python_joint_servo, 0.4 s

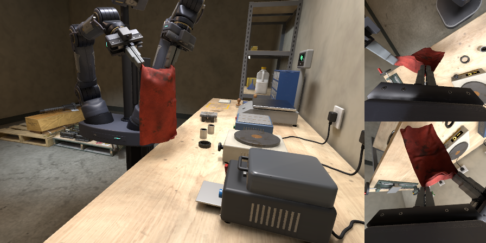R joints -56 48 1 53 0 47 8, 432 339 322, 29 71 -64, -76 58 30, 2. L joints 41 -6 13 76 3 93 22, 358 411 316, 28 -23 -93, -73 58 -36, 3. Torso joints 497. Camera 1036 672 321, -92 -28 -27, -30 95 3
right.servo_j([-0.985, 0.834, 0.010, 0.928, -0.005, 0.813, 0.144])
right.gripper.move(0.002)
left.servo_j([0.713, -0.102, 0.226, 1.322, 0.056, 1.617, 0.381])
left.gripper.move(0.003)
torso.move(0.497)

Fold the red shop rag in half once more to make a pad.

right.servo_j([-0.824, 0.779, 0.188, 1.021, 0.033, 0.795, -0.263])
right.gripper.move(0.001)
left.servo_j([0.762, -0.251, 0.341, 1.495, 0.066, 1.544, 0.761])
